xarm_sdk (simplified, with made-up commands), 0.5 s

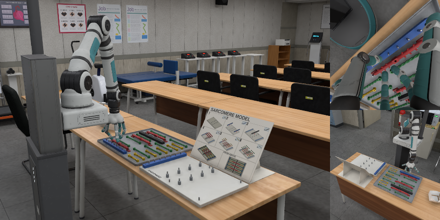R 340 262 796, 0 0 -100, 100 1 0, 33, tips 0 -24 146, 113 -36 129, 14 19 147, -15 20 147, -113 -36 129. Base. Camera -332 -1441 1404, 50 83 -24, 86 -51 -1
arm.set_servo_cartesian([339.8, 261.9, 795.7, 180.0, 0.2, 90.8])
arm.set_gripper_position(177)
arm.move_thumb(0.0, -24.2, 146.0)
arm.move_index(112.8, -36.2, 129.3)
arm.move_middle(14.0, 19.5, 146.6)
arm.move_ring(-15.0, 20.4, 146.5)
arm.move_little(-112.8, -36.2, 129.3)
base.move(0.0, 0.0, 0.0)

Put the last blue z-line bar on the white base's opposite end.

arm.set_servo_cartesian([334.8, 279.5, 779.9, 179.8, -0.1, 95.3])
arm.set_gripper_position(178)
arm.move_thumb(0.0, -24.3, 146.0)
arm.move_index(112.7, -36.1, 129.4)
arm.move_middle(14.1, 19.4, 145.9)
arm.move_ring(-15.4, 20.5, 146.9)
arm.move_little(-112.7, -36.1, 129.4)
base.move(0.0, -0.1, 0.0)
